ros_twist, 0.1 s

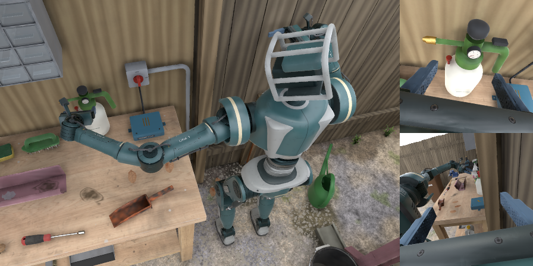R 362 -92 398, -9 99 -7, 100 9 2, 110. L 312 762 252, 85 -8 -52, -9 -100 0, 93. Camera -578 545 1260, 54 -18 -82, -27 -96 4

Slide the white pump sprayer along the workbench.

right_twist: {linear: {x: 0.000, y: 0.000, z: 0.000}, angular: {x: 0.00, y: 0.00, z: 0.00}}
right_gripper: {position: 0.110}
left_twist: {linear: {x: 0.033, y: -0.011, z: -0.020}, angular: {x: 0.00, y: 0.00, z: 0.00}}
left_gripper: {position: 0.093}
